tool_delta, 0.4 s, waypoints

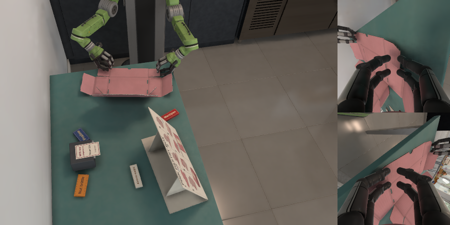R -303 1393 1379, 66 70 -27, 72 -69 -7, 13, tips 18 -14 147, 18 15 146, -18 14 147, -18 -14 146. L 6 1394 1358, -69 70 -17, 72 70 -3, 13, tips 18 15 147, 18 -15 147, -18 -14 147, -18 15 147. Base. Camera 1428, 3 80 60, 100 -4 0

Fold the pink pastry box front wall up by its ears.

R485490480502504499500t500500500i500500500m500500500r500500500 L500502496491510498499t500499500i500500500m500500500r500499500 B500500500
